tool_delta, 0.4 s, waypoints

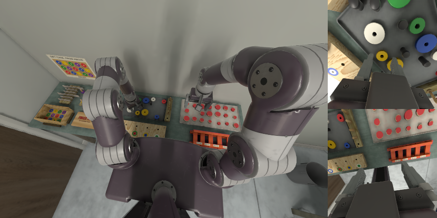R 168 555 316, 0 100 0, 99 0 -16, 94. L -215 811 438, 0 100 -1, 82 1 57, 46. Base. Camera 874, 0 88 48, 100 0 0

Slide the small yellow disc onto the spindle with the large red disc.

R500500500 L501500546499501500500 B500500500
